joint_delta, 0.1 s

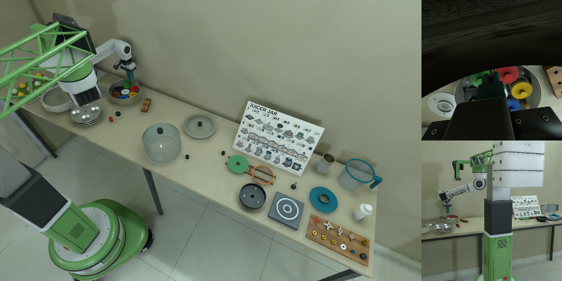R joints -66 70 83 74 -69 -90 -6, 833 238 930, 0 0 -100, 0 -100 0, 5. Torso joints 484. Base. Camera -150 -815 1977, 57 24 -79, 45 -89 4

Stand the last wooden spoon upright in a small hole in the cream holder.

R504483506483514515508495 B500500500
